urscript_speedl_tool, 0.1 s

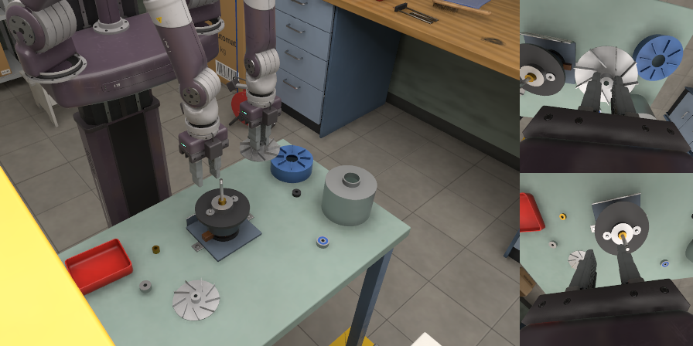R -110 675 760, -1 100 -1, 77 1 64, 36. L 10 703 924, -1 100 0, 77 0 64, 21. Base. Camera 886, 1 66 75, 100 -2 0

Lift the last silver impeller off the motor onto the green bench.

speedl(in_tool([-0.011, 0.086, 0.063, 0.00, 0.00, 0.00]), a=5) # right
rq_move(158) # right
speedl(in_tool([0.000, 0.011, 0.225, 0.00, 0.00, 0.00]), a=5) # left
rq_move(255) # left
set_base([0.000, 0.000, 0.00])
